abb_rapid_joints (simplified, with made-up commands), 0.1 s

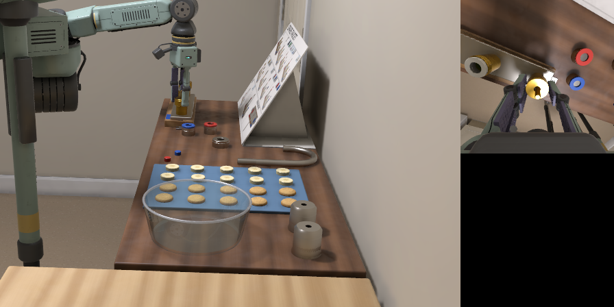R joints -71 100 74 111 75 101 151, 653 107 78, 0 0 -100, -24 -97 0, 39. Torso joints 618. Base. Camera -377 -1419 558, 59 74 -33, 79 -61 5
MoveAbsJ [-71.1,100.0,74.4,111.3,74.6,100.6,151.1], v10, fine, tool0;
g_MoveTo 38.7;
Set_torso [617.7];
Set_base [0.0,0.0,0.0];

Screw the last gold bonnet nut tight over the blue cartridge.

MoveAbsJ [-71.1,100.0,74.5,111.4,74.7,100.5,151.1], v10, fine, tool0;
g_MoveTo 54.1;
